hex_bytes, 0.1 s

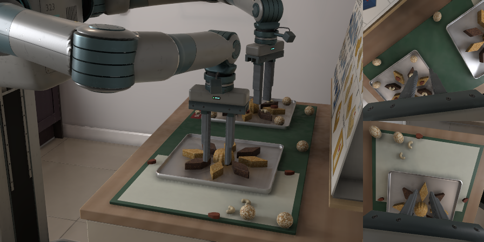R 85 462 1034, 0 100 0, -95 0 31, 40. L 242 422 1374, 0 100 0, -69 0 -72, 38. Base. Camera 518, 0 34 94, 100 0 0

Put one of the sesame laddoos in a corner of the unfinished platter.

87A78A7F6800800784A46800800800800800800B3C800800800
